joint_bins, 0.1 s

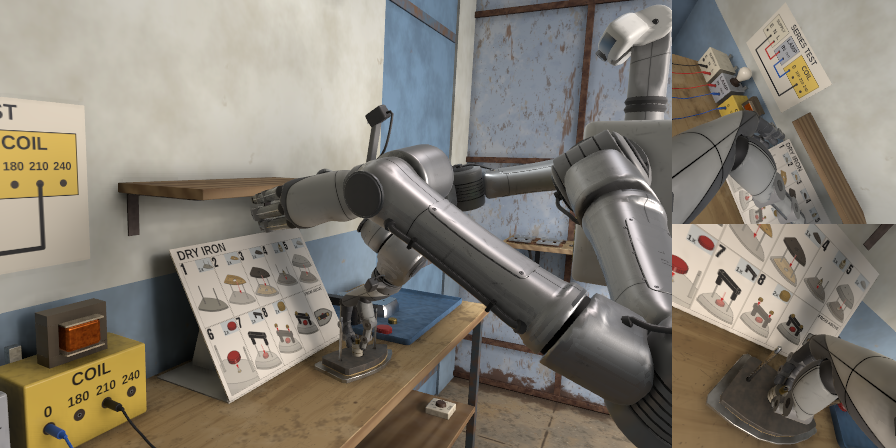R joints 87 -5 -87 72 -132 86 -74, 503 239 55, 0 -3 -100, 99 -11 0, 15, tips 16 33 134, 26 64 135, 7 66 135, -11 46 60. L joints -35 51 58 125 -96 45 -87, 412 514 390, 81 -59 -8, -54 -78 31, 104, tips 9 10 133, 25 -112 135, 6 -113 135, -11 -113 131. Torso joints 739. Base. Camera -141 1058 448, 65 -75 -13, -75 -66 3

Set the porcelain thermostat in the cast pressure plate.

126 128 128 127 126 128 128 2 128 128 128 128 128 128 128 128 128 128 128 128 128 128 128 128 128 128 128 255 128 128 128 128 128 128 128 128 128 128 128 128 128 128 128 128
